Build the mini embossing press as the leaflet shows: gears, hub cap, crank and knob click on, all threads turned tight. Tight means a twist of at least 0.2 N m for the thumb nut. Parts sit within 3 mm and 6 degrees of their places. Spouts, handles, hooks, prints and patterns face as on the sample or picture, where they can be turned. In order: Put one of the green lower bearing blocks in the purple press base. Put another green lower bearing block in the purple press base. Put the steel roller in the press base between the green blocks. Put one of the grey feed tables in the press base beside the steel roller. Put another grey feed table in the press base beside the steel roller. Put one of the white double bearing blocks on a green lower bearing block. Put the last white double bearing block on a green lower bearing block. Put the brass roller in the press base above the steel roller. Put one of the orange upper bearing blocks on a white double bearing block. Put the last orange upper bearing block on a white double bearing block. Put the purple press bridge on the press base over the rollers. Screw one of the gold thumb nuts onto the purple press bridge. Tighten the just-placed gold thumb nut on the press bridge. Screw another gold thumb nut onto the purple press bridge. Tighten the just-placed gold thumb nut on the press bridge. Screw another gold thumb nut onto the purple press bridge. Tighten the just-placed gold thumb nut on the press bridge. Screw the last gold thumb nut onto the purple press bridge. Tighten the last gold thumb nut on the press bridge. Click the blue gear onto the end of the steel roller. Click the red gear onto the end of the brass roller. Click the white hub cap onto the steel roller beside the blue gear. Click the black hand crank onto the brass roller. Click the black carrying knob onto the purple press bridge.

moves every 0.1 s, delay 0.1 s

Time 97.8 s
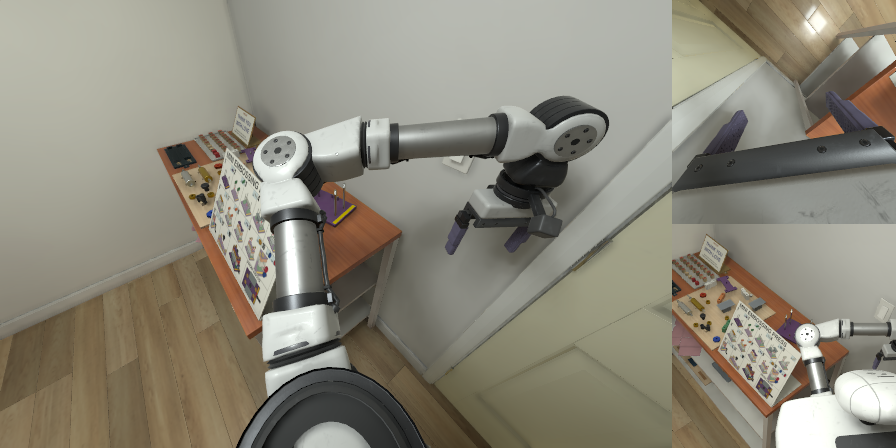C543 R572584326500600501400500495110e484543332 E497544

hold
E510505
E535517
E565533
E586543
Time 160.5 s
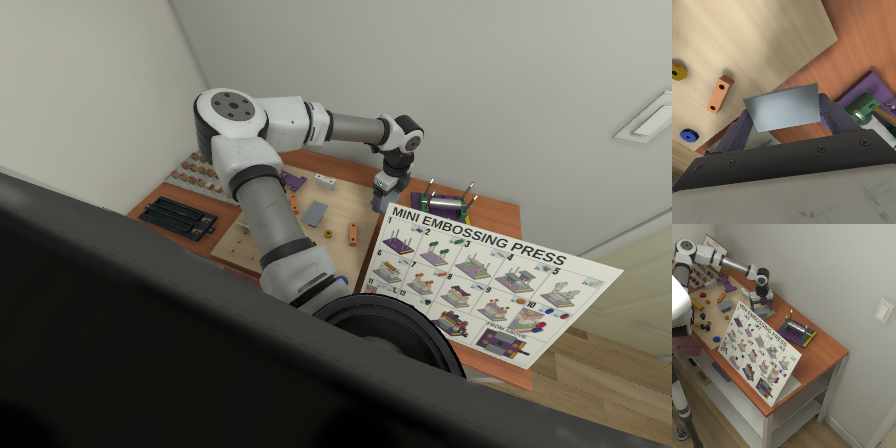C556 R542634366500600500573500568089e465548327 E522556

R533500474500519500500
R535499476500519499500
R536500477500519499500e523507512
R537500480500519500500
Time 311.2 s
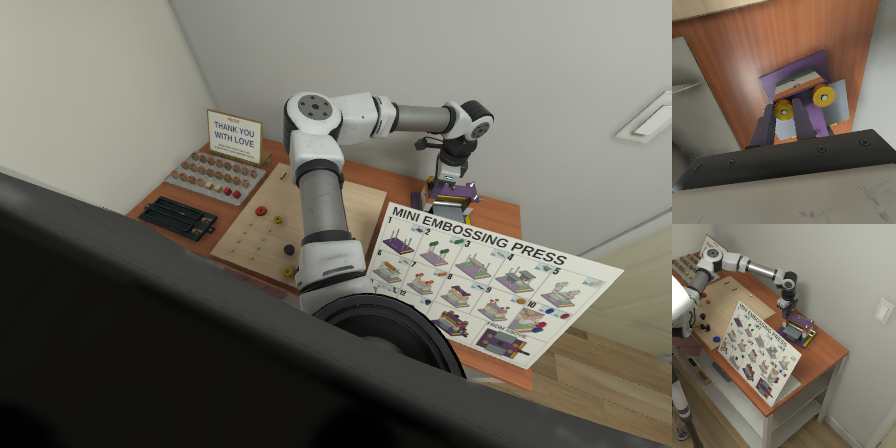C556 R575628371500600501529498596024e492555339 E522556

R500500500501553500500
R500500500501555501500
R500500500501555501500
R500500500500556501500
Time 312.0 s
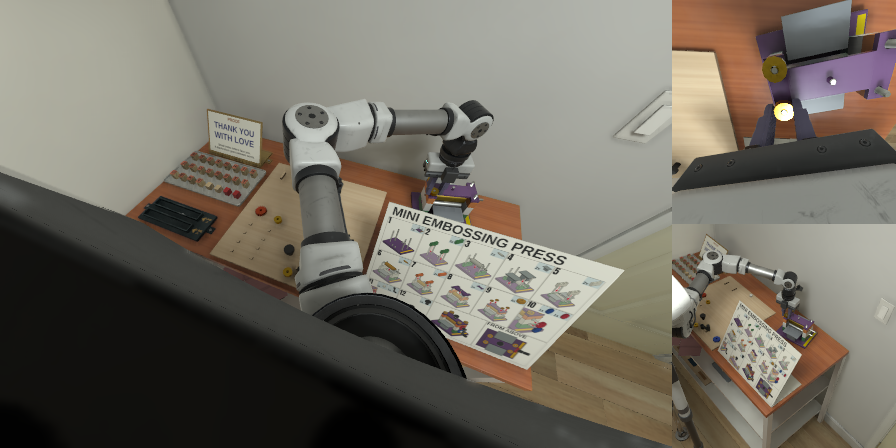C556 R575628371501600502598499482024e491559340 E522556

R500500500501555501500
R499500500501556501500
R499500500501556501500
R499500500501555502500
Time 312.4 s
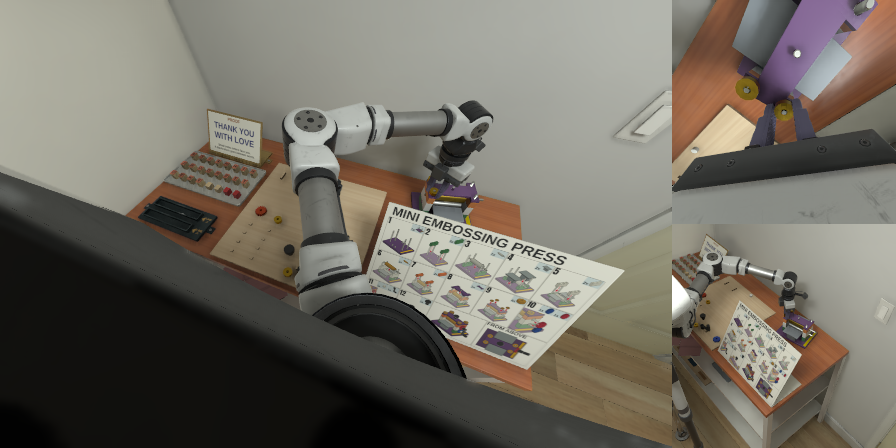C556 R575628371502600501557500418024e490561340 E522556

R499500500501555502500
R499500500501555501500
R499500500501555501500
R499500500501555501500
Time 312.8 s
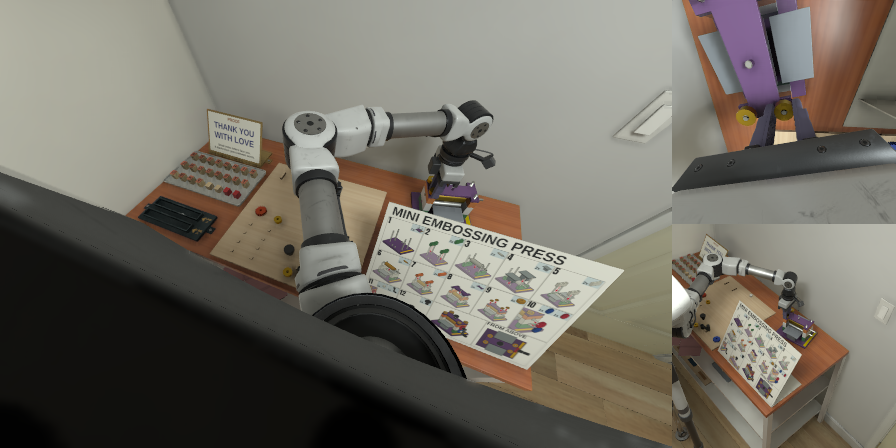C556 R575628371501600501482501402024e490563340 E522556

R499500500501556501500e501507501
R499500500501556501500
R500500501501555501500
R500500501501555501500
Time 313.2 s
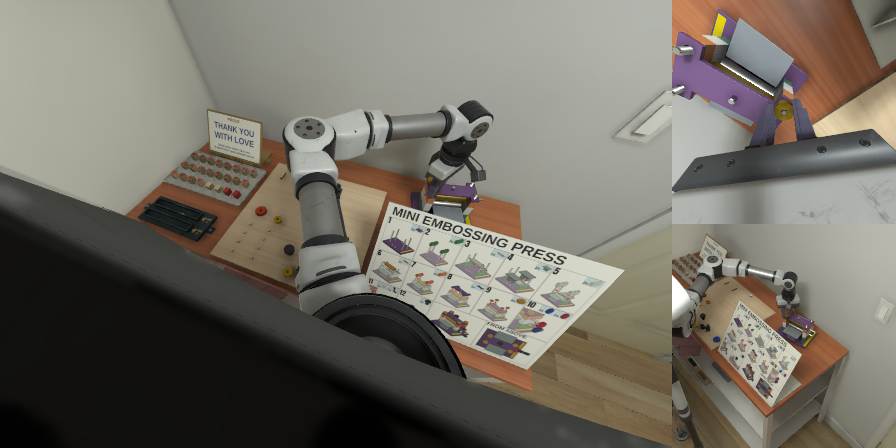C556 R575628371501600501418501443024e490565340 E522556

R500500501501555501500
R500500501501555501500
R500500501501555501500
R500500501501556501500
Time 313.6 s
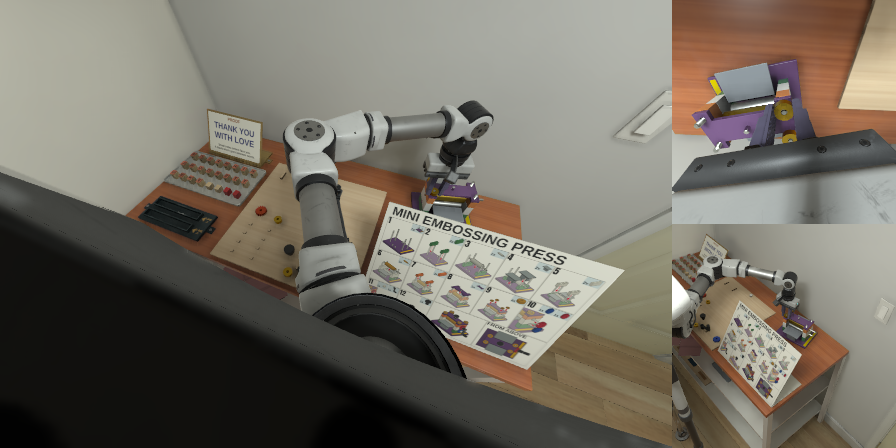C556 R575628371501600501402501518024e490566340 E522556

R500500501501556501500
R500500501501552501500
R500500501501533500500
R501500500501513500500
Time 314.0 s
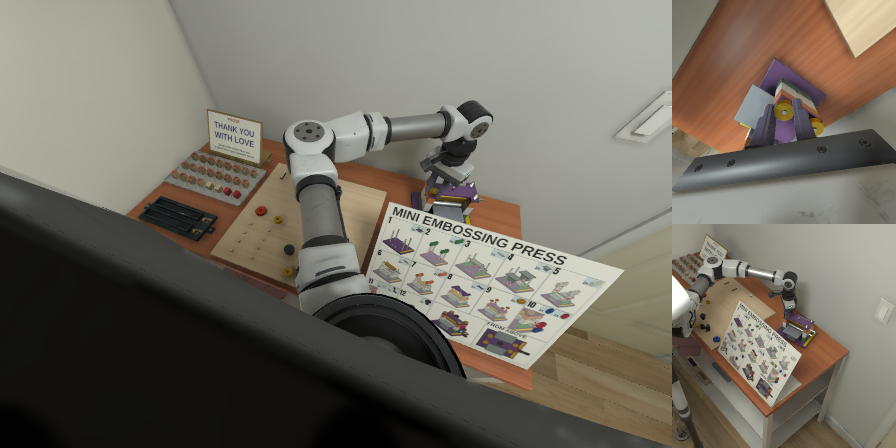C556 R575628371501600501442500581024e490567340 E522556

hold
hold
R501500500501500500510
R500500501501500500509
hold
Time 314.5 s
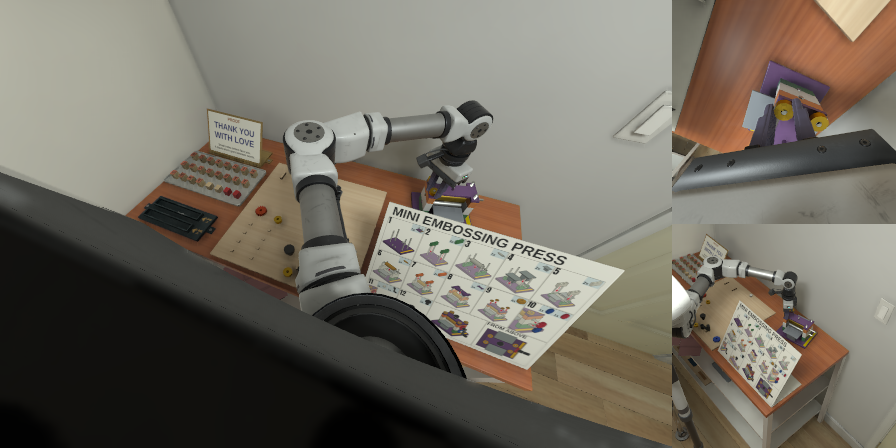C556 R575628371501600501452500588024e490567340 E522556

hold
hold
hold
R500500499501489500500
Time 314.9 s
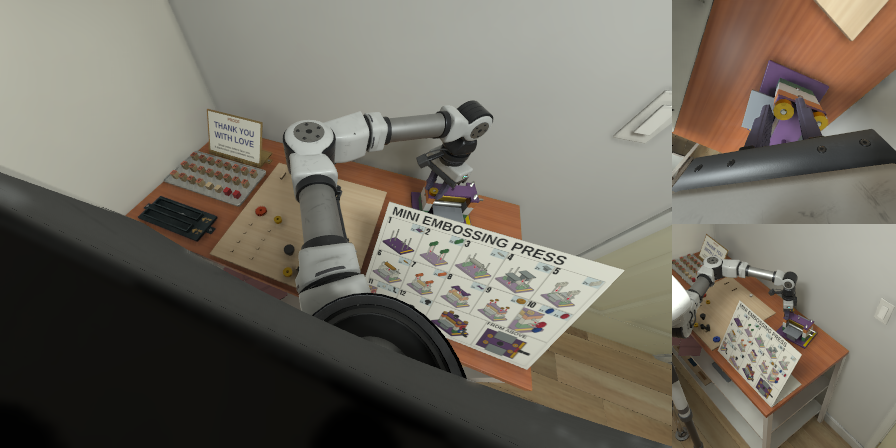C556 R575628371501600501452499588033e490567340 E522556

R500500500500468500500
R500500500500451500500
R500500500500445499500
R500500500500445499500
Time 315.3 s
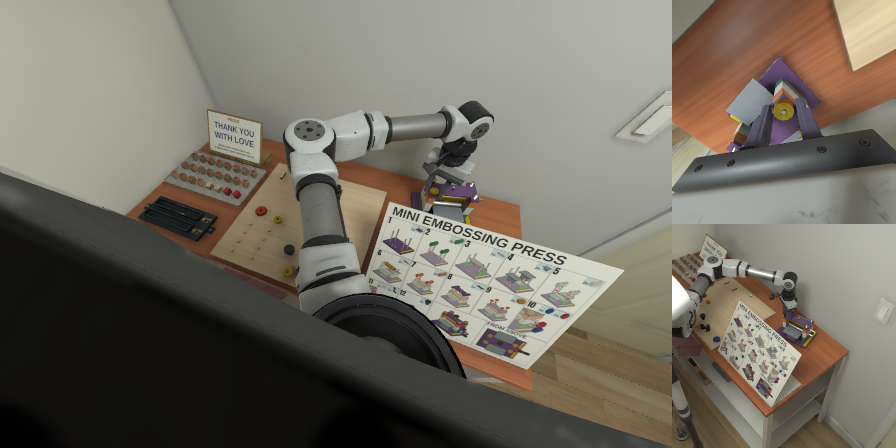C556 R575628371500600502416499555033e490566340 E522556

R500500500500445499500
R500500500500445499500e500500500
R500500500499445499500
R500500500499444499500
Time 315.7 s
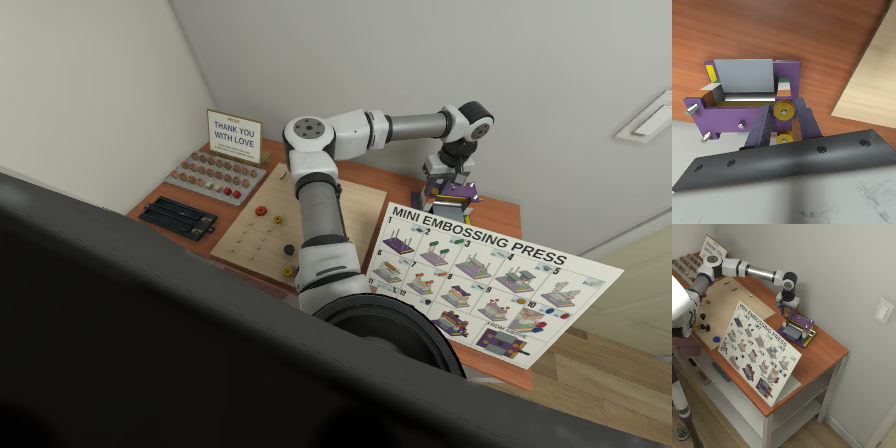C556 R575628371501600502402501480033e490565340 E522556

R500500500500444500500
R500500500500445500500
R500500500500445499500
R500500500500445499500
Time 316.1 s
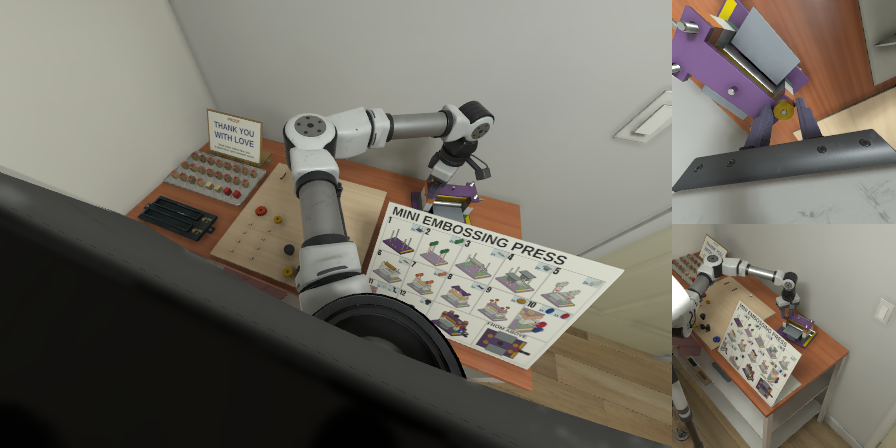C556 R575628371500600502445502417033e490564340 E522556

R500500500500445499500
R500500500500445499500
R500500500500445499500e500499500
R500500500500444499500
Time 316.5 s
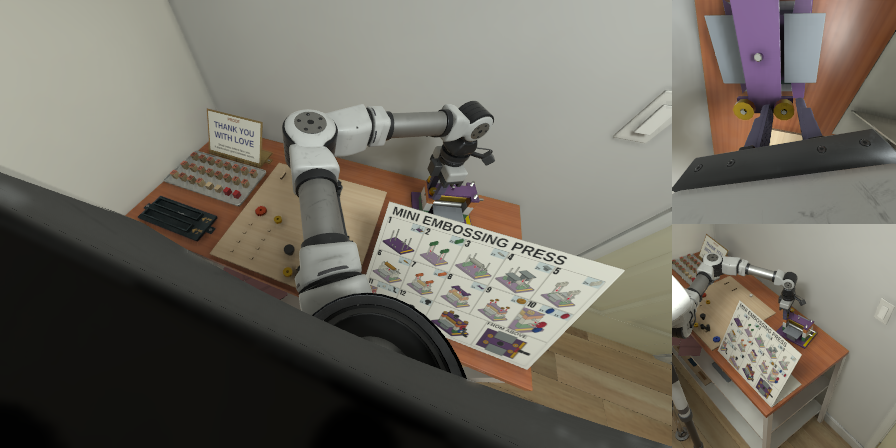C556 R575628371501600502520502402033e490562340 E522556

R500500500500444499500
R500500500500445499500
R500499500499445499500
R500500500499445499500
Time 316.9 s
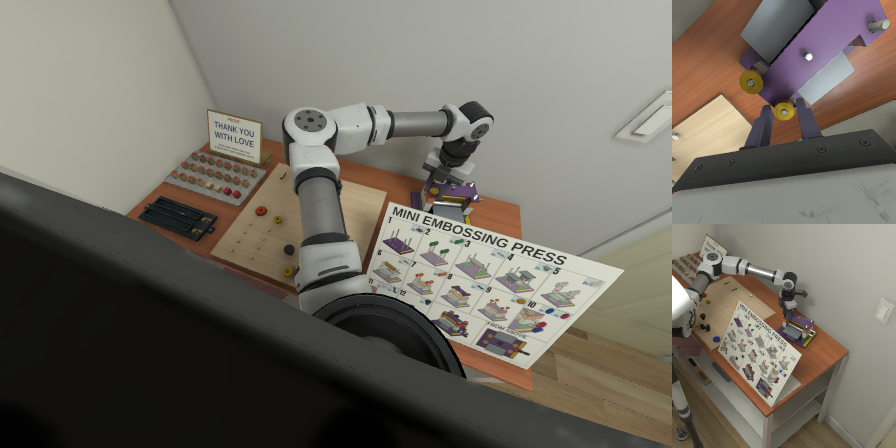C556 R575628371501600502583500445033e490561340 E522556

R500500500500445500500
R500500500500445500500
R500499500500445499500
R500500500500444499500
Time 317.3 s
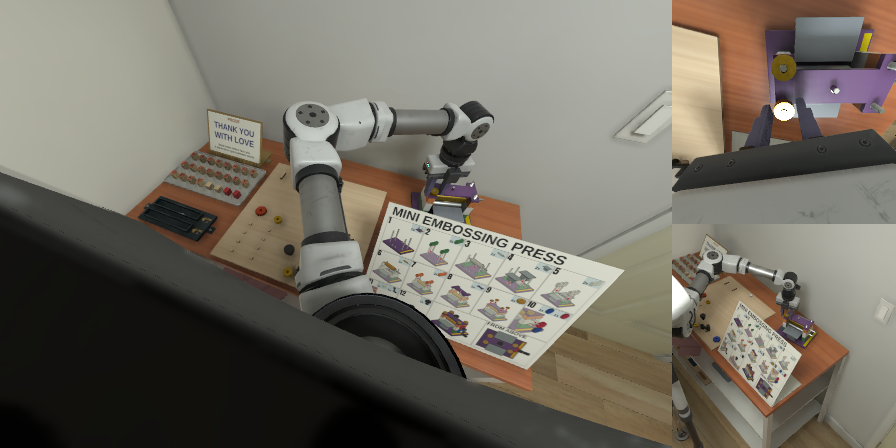C556 R575628371501600502598499520033e491559340 E522556

R500500500500444500500e502497500
R500500500500445500500
R500500500500445499500
R500500500500457499500
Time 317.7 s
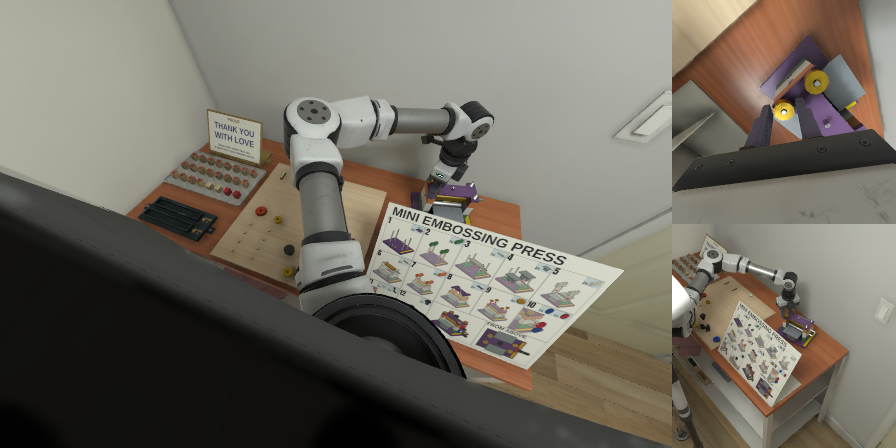C556 R575628371500600502555498583033e491557339 E522556

R500500500500477499500
hold
hold
R500500500500501500467
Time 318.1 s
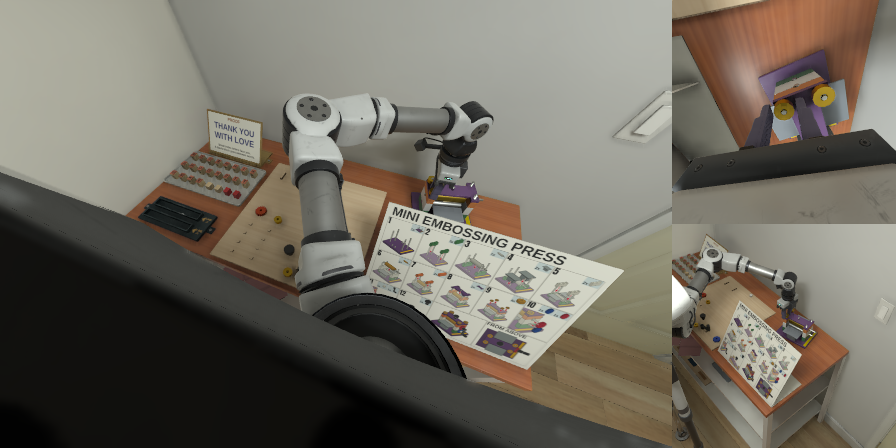C556 R575628371501600502527498596033e491555339 E522556

hold
hold
hold
hold
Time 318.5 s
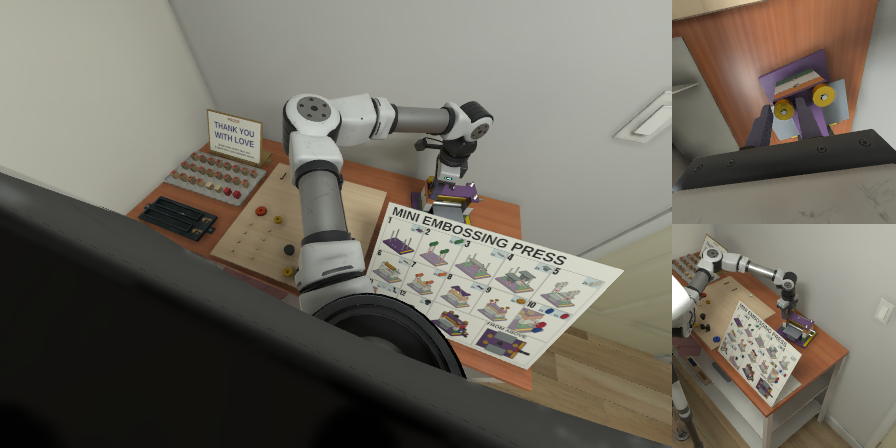C556 R575628371501600502528498596029e491555339 E522556

hold
hold
hold
R500500500500511501500
R500500500500532501500
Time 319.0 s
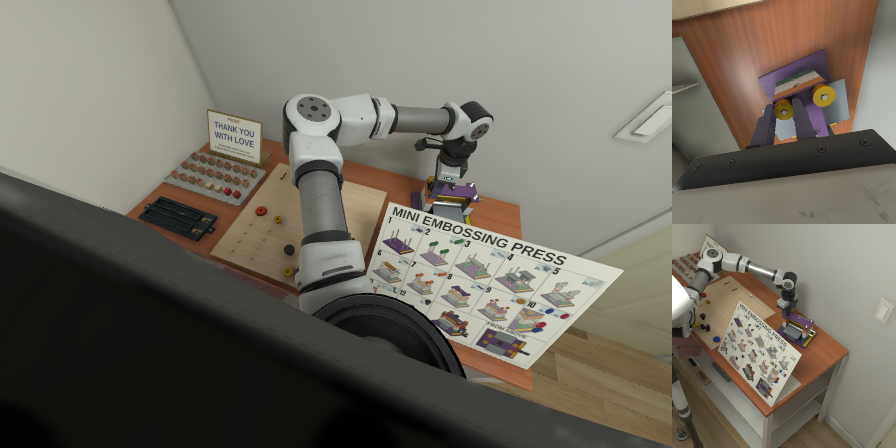C556 R575628371501600502529498596024e491555339 E522556

R500500500500548501500
R500500500500554501500
R500500500500554501500
R500500500500554501500
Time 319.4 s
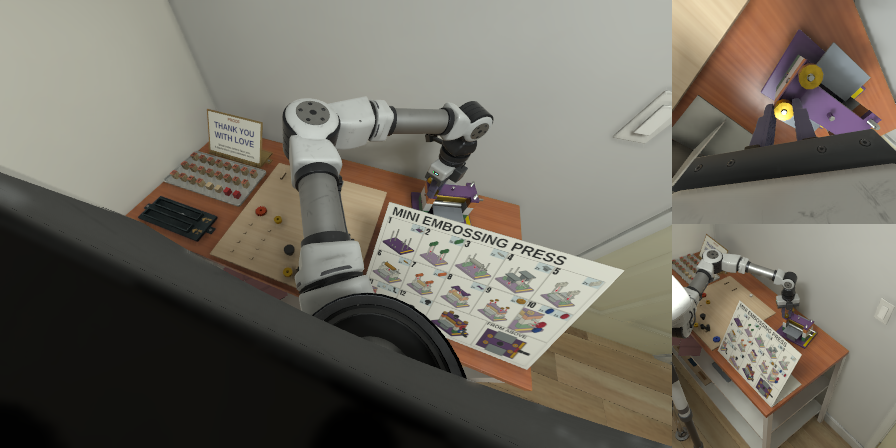C556 R575628371501600502582498557024e491557339 E522556

R500500500500555501500
R500500500500555501500
R500500500501555501500
R500500500501554501500
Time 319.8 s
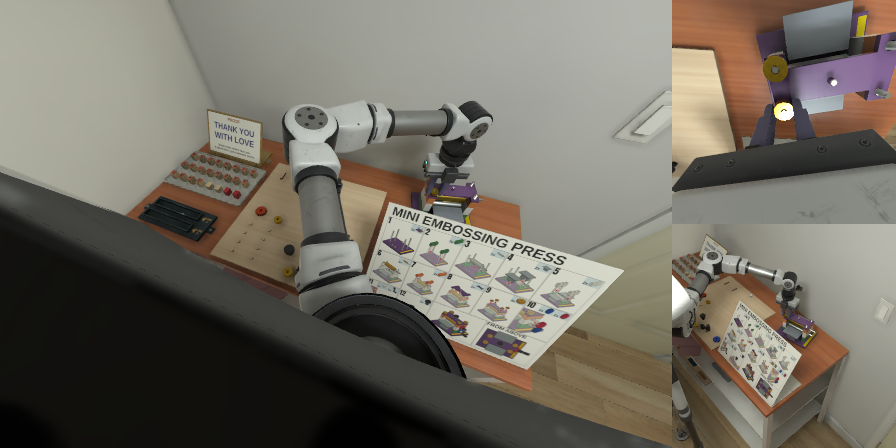C556 R575628371501600501599499484024e491560340 E522556

R500500500501554501500
R500500500501555501500
R500500500501555502500
R500500500501555502500
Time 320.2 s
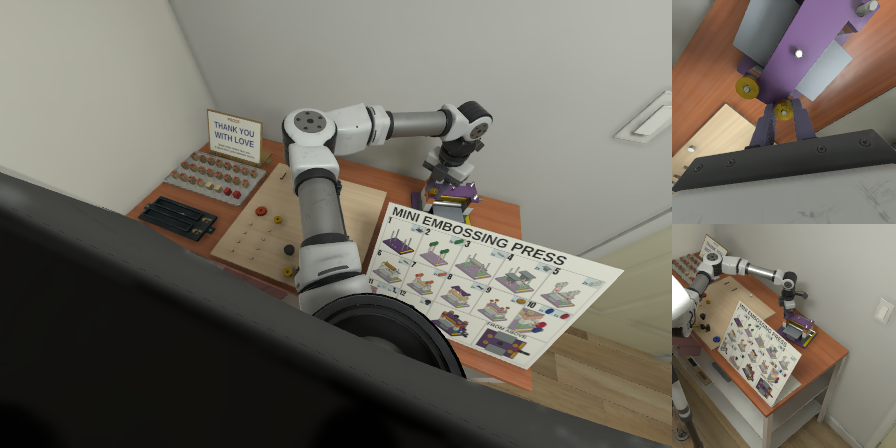C556 R575628371502600501559500419024e490562340 E522556

R500500500501554501500
R500500500501554501500
R500500500501555501500
R500500500501555501500e498506500
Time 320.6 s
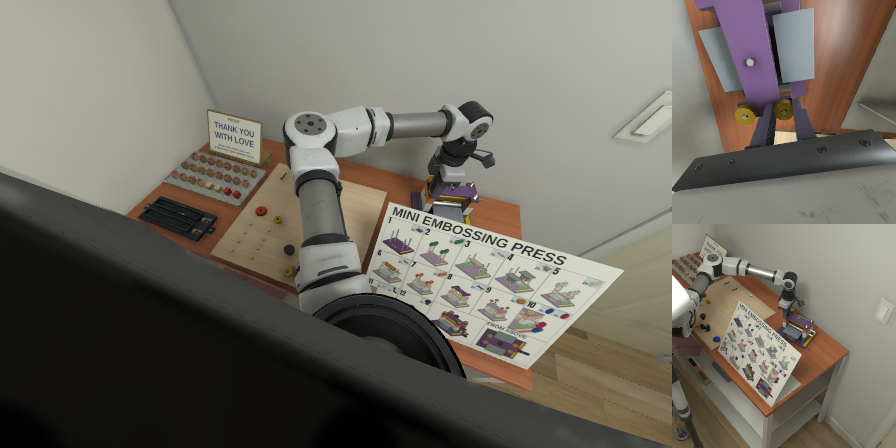C556 R575628371501600501486501401024e490563340 E522556

R500500500501555501500
R500500500501554501500
R500500500501551501500
R500500500501544500500
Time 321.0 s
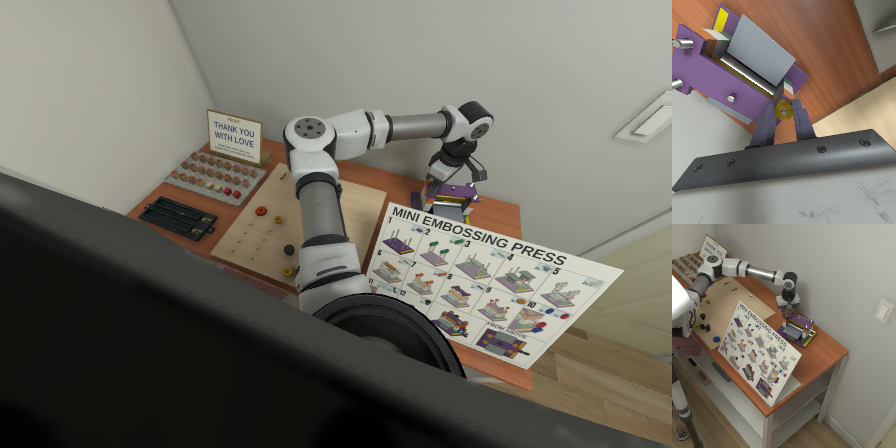C556 R575628371501600501421501438024e490565340 E522556

R500500500500540500500
R500500500500538501500
R500500500500539501500
R500500500500539500500
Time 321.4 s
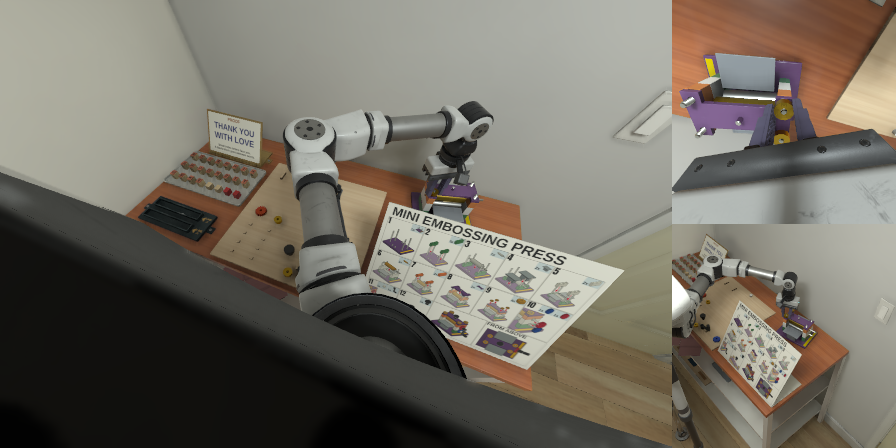C556 R575628371500600502401501488025e490566340 E522556

R500500500500538500500
R500500500501537500500
R500500500501530500500
R500500500500517500500
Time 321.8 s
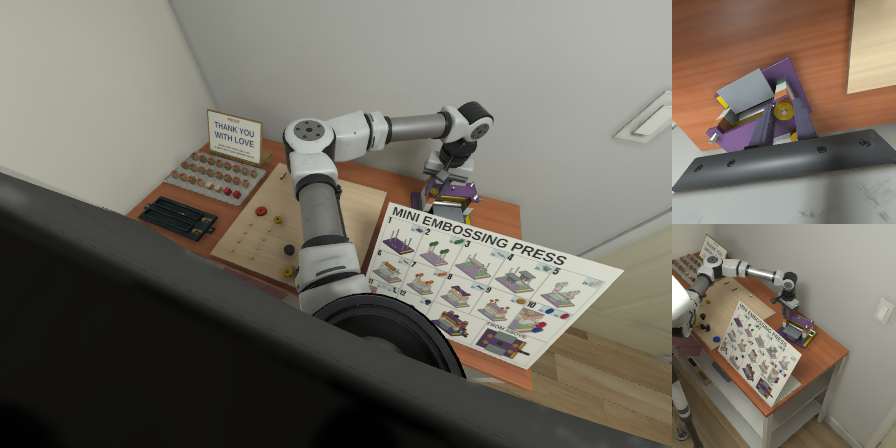C556 R575628371501600502408500539025e490566340 E522556

hold
hold
hold
R500500500500501500511
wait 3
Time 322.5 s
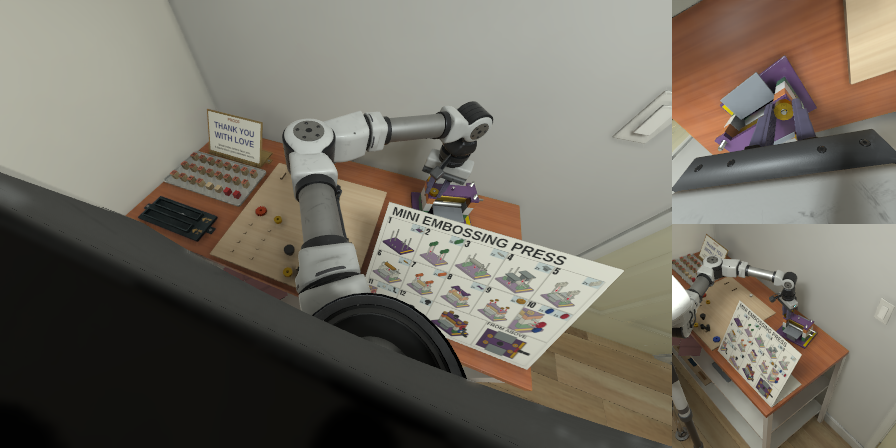C556 R575628371501600502412500547024e490566340 E522556

hold
hold
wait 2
R500492500
R498484500500499500509
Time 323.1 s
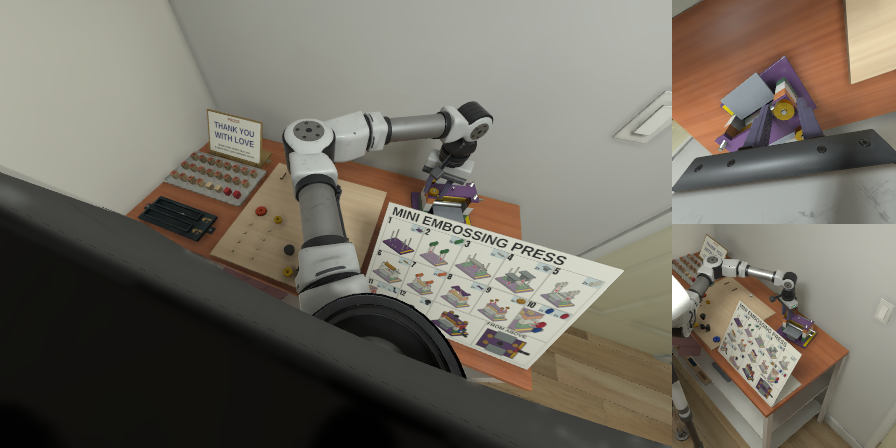C556 R575628371501600502412500547035e490566340 E522556

R485481499500496500500
R470484498500492500500
R456489498500487500500
R448493497499484500500
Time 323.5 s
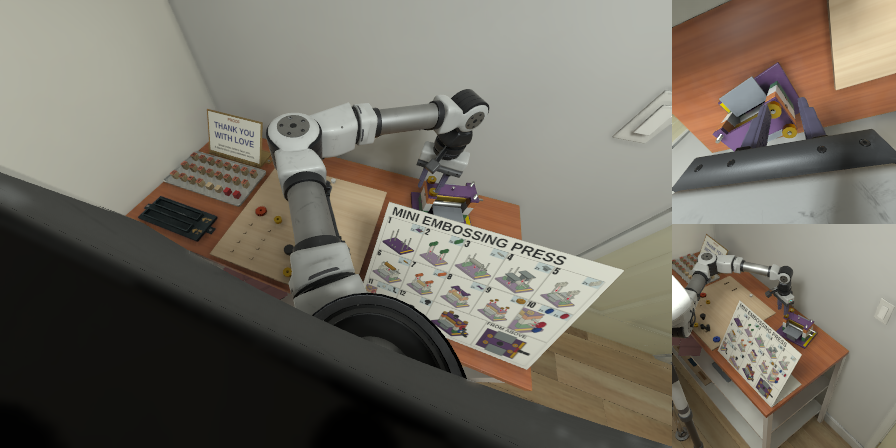C556 R567621370501600502409500540044e484563339 E522556

R444497497499482500500e452500480
R445499496499481500500
R446501496499480500500
R448501497499480500500
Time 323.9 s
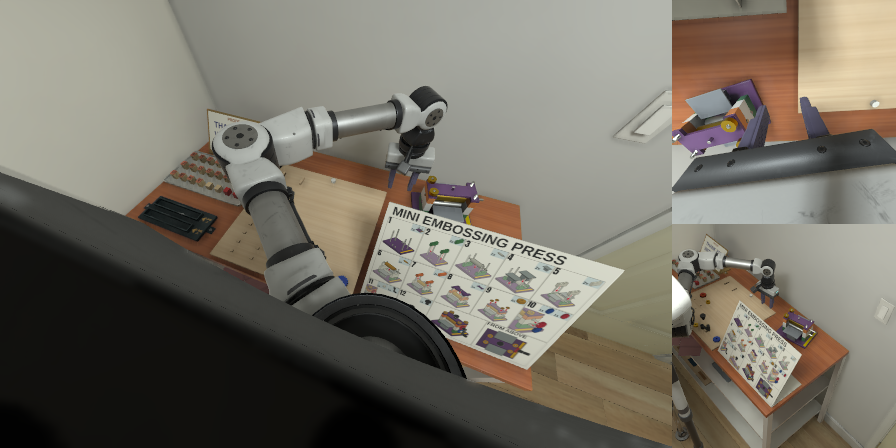C556 R545620369501600502401501515044e465562331 E522556

R449502497500480500500
R449503497500480501500
R449503497499480501500
R449503497499480500500
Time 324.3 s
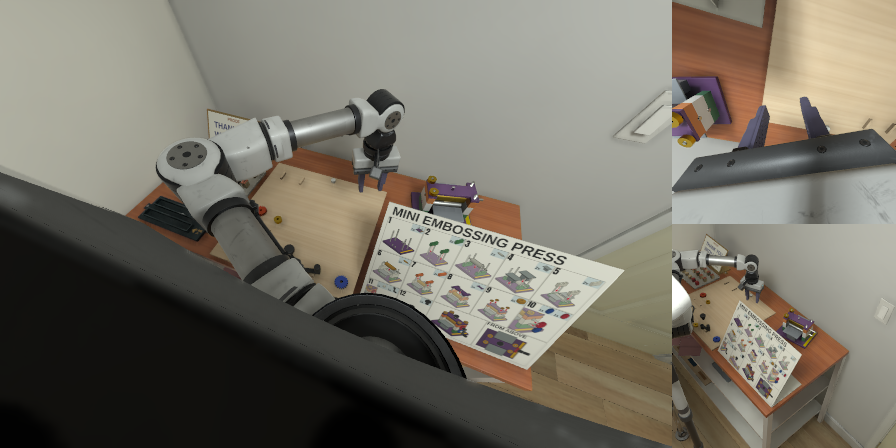C556 R523621367500600502401501486044e449561319 E522556

R449504497499481500500
R449504497500481500500
R449504497500480500500
R449505497500480500500
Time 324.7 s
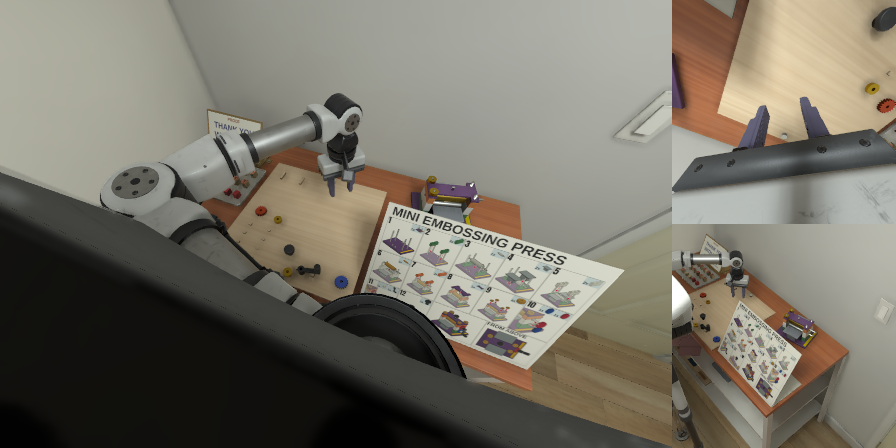C556 R502622366501600501409501459044e437562306 E522556

R450506497499480500500
R450507497499480501500
R451510497499480501500
R451513497500481500500e487509474
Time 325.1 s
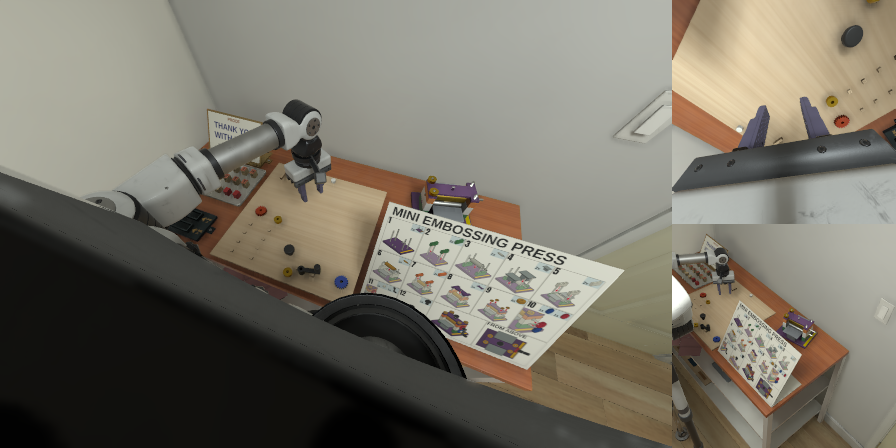C556 R481625364500600500424500435044e429562293 E522556

R453518497500481500500e488512475
R454523497500481501500e490512477
R460528497500482501500
R466530498500484500500
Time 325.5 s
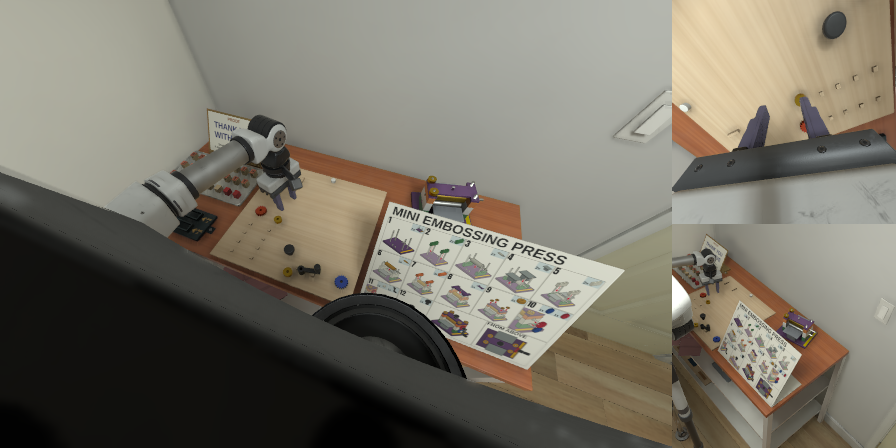C556 R462632363500600500445500417044e424566283 E522556

R476525499500488500500
R485518499500493500500
R494509500500497501500
R498504500
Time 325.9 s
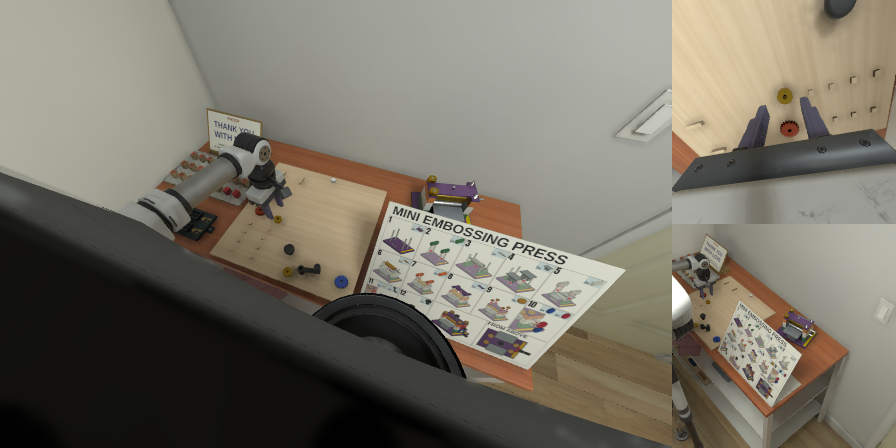C556 R453642362501600500458500409044e422571279 E522556

R500501500500500500500
R500500500
hold
hold
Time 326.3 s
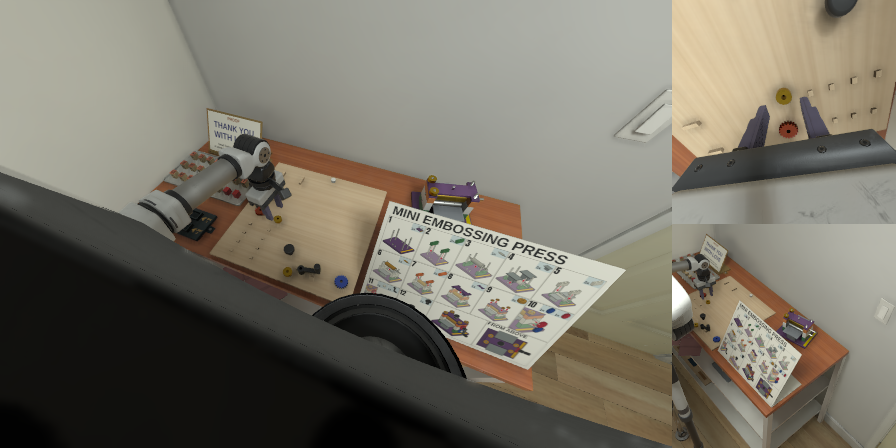C556 R453642362500600500458500409044e422571279 E522556

hold
R500507500500499500500
R500515500500497500500
R500520500
R500520501
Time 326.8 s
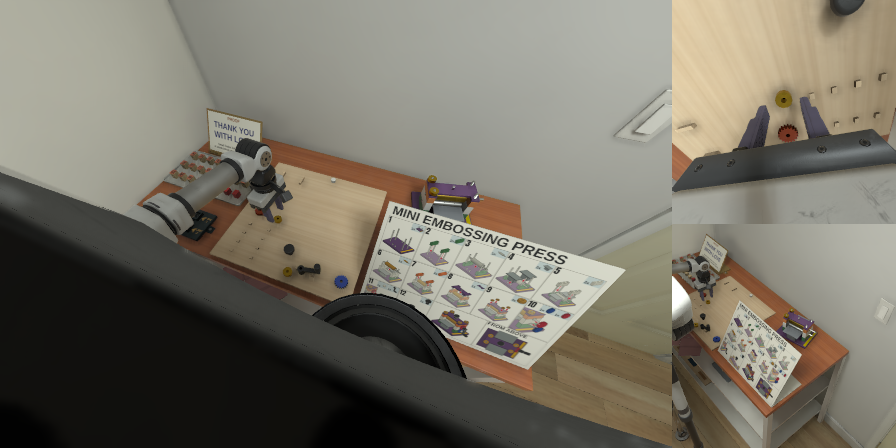C556 R453646362500600500460500408044e422573279 E522556

R500518500500499501500
R500515500
R500509500
hold
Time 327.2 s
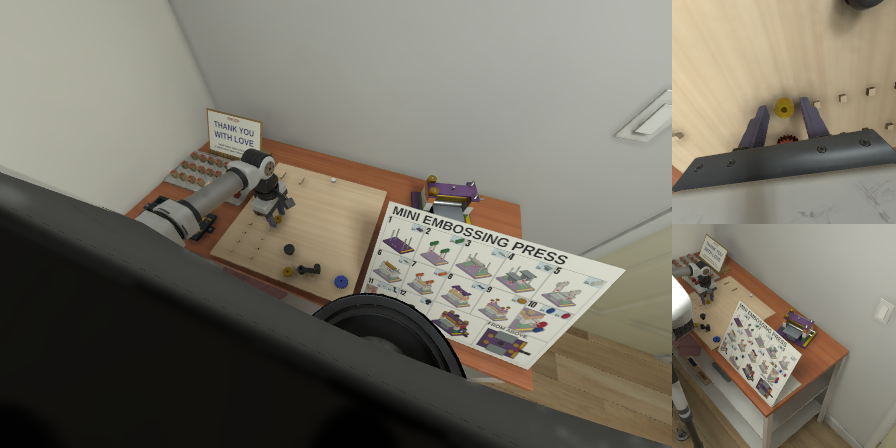C556 R453653362500600500461500408044e423576280 E522556

hold
R500499500500500500468
hold
R500500500
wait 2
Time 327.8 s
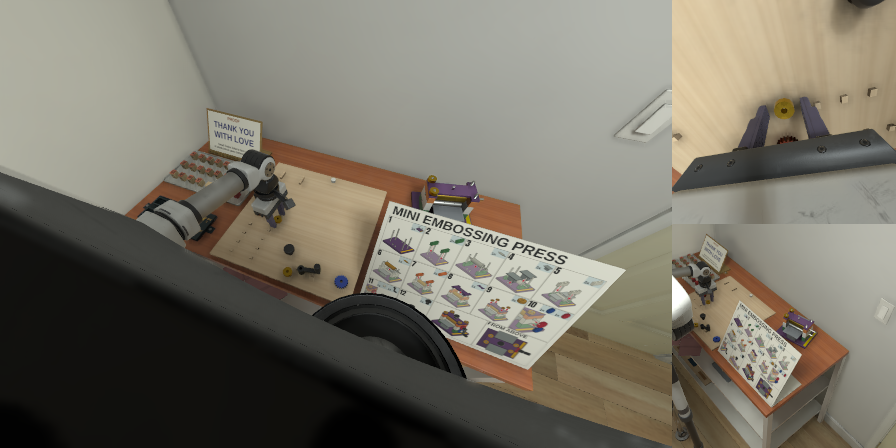C556 R453653363499600500461500408042e423577280 E522556

hold
hold
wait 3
R501492500
R504483500500499500500
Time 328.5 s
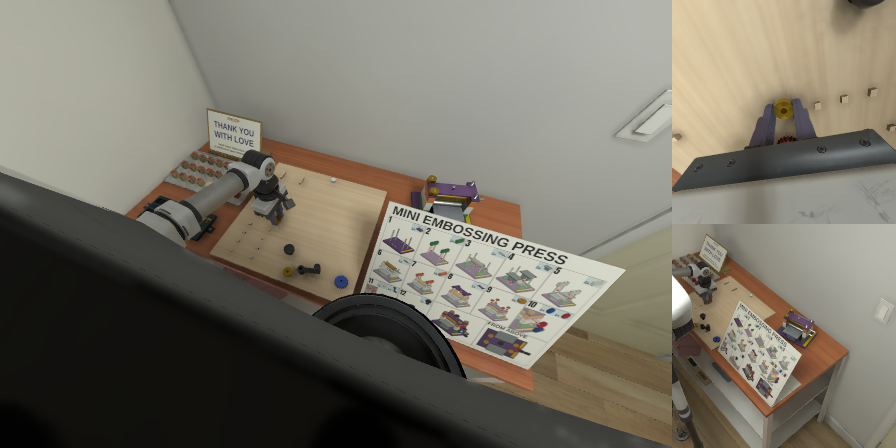C556 R453653363499600500461500408025e423577280 E522556

R514473502500494500500
R527468503500489500500
R538466504500485500500e505486514
R542467505500482500500e507487518
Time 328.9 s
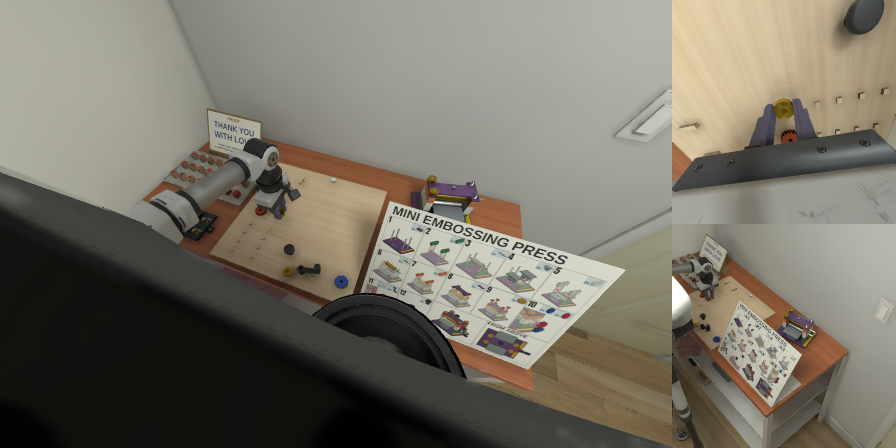C556 R459643363499600500469500405025e423572282 E522556

R544471505500481500500
R544475505500481500500
R543481504500480499500
R543484504500480499500
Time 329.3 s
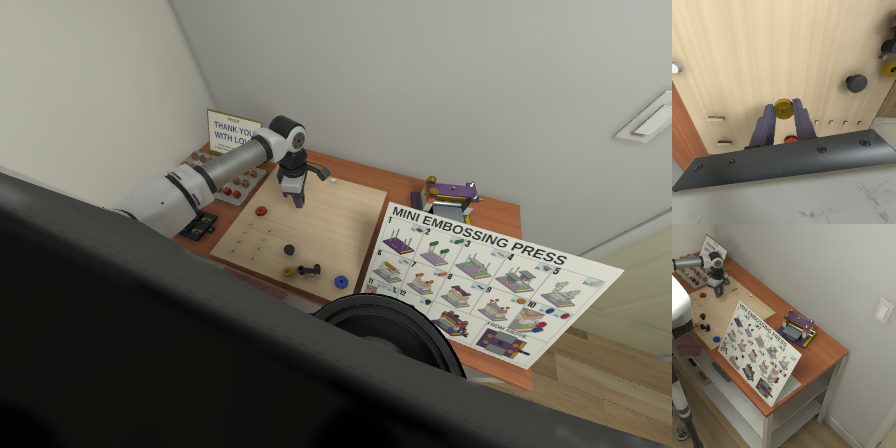C556 R476632365499600500494500400025e427566291 E522556

R543488505500480500500
R543491505500481500500
R543493504500481500500
R543493504500480500500
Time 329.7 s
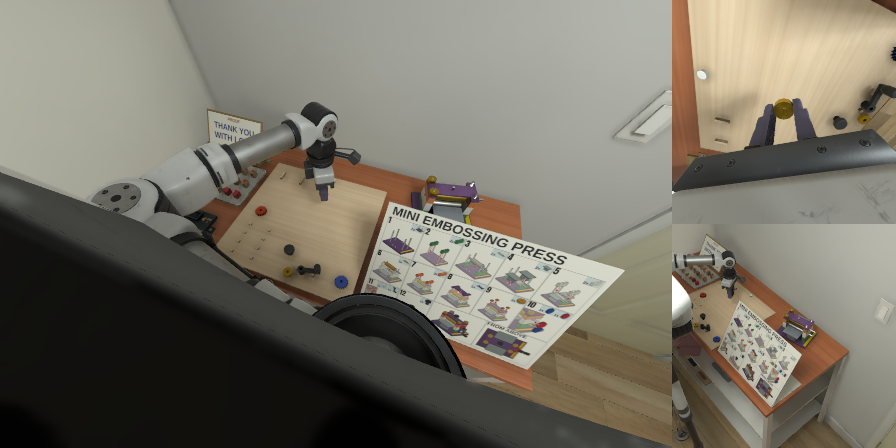C556 R494626367500600500522500403025e433563301 E522556

R543494505500480500500
R543495505500480500500
R542495505500480500500
R542495504500480500500
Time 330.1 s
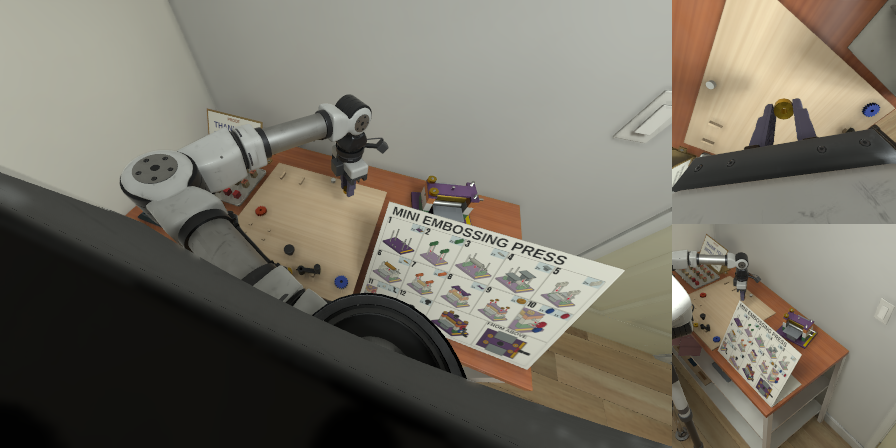C556 R512624369500600500549500413025e443560313 E522556

R542495504501481500500
R543496504501481500500
R543496504500480500500e530501523
R543497505500480500500e532500522
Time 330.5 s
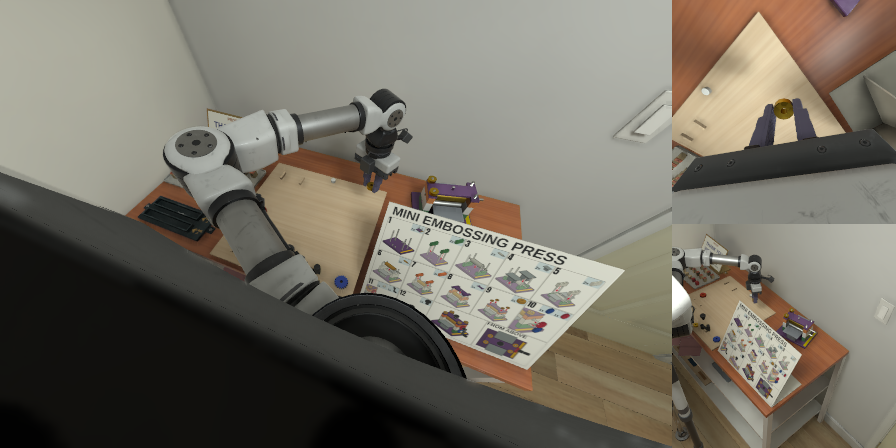C556 R529622371499600500571501429025e454558323 E522556

R543497505500480500500
R543497505501481500500
R543497504501481500500
R543498504500480499500
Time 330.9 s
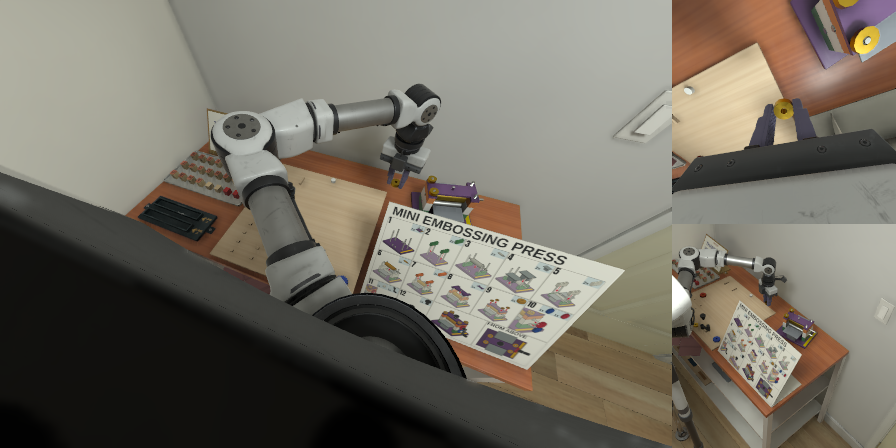C556 R547621373499600500588501452025e468557331 E522556

R543498504500480499500
R543498505500480500500
R543498505501481500500
R543498505501481500500
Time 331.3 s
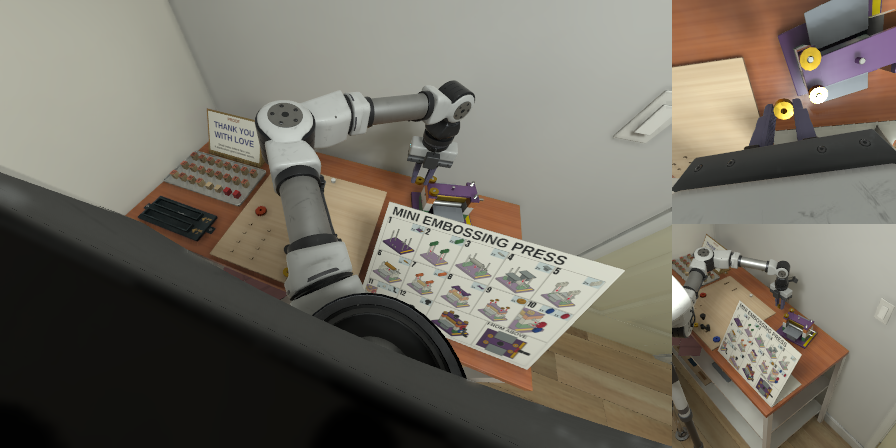C556 R565620375500600500598500479025e484557337 E522556

R543499504501481500500
R544499504500480500500
R545500504500481500500
R546501505500481500500
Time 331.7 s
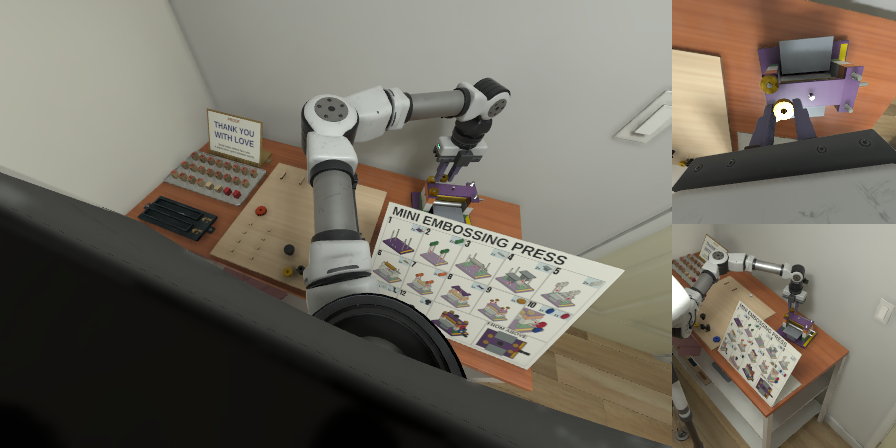C556 R583619377500600500600500507025e501556341 E522556

R545503505501482500500
R543504504501483500500
R533504503501488500500
R521503502501492499500
